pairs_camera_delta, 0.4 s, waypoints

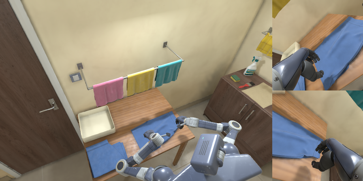R 375 306 1413, 0 69 72, -32 -68 66, 37, tips 15 21 125, 21 73 125, 4 73 125, -13 73 121, -27 75 109. L 123 397 1322, 0 70 72, 32 68 -66, 37, tips 15 -20 124, 21 -72 125, 4 -73 125, -13 -73 122, -27 -75 109. Base. Camera 2159, 0 -70 -72

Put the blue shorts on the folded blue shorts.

R: position x=+0 y=+0 z=+0 rotation rx=+0.1 ry=+0.1 rz=+0.0 grip=+1 thumb thumb_x=+0 thumb_y=+0 thumb_z=+0 index index_x=+0 index_y=+0 index_z=+0 middle middle_x=+0 middle_y=+0 middle_z=-1 little little_x=+0 little_y=+0 little_z=+0 | L: position x=+0 y=+0 z=+0 rotation rx=+0.0 ry=+0.1 rz=-0.1 grip=+1 thumb thumb_x=+0 thumb_y=+0 thumb_z=+0 little little_x=+0 little_y=+0 little_z=-1 | base forward=-12 left=+93 turn_left=-11.4
